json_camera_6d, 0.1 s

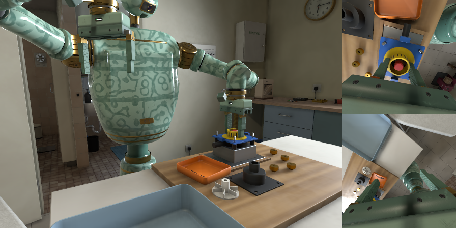R -155 -111 507, 2 99 16, -97 -2 23, 110. L 229 66 750, 1 99 16, -48 -14 87, 51. Base. Camera 309, -2 -99 -17
{"right": {"position": [-0.155, -0.111, 0.507], "rotation": [-0.228, 0.162, -0.960, -0.973, -0.019, 0.228], "gripper": 0.110}, "left": {"position": [0.229, 0.066, 0.750], "rotation": [-0.880, 0.090, -0.467, -0.475, -0.136, 0.869], "gripper": 0.051}, "base": [0.000, 0.000, 0.000]}

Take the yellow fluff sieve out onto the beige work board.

{"right": {"position": [-0.155, -0.111, 0.507], "rotation": [-0.228, 0.162, -0.960, -0.974, -0.019, 0.228], "gripper": 0.110}, "left": {"position": [0.229, 0.064, 0.750], "rotation": [-0.880, 0.090, -0.467, -0.475, -0.134, 0.870], "gripper": 0.043}, "base": [0.000, 0.000, 0.000]}
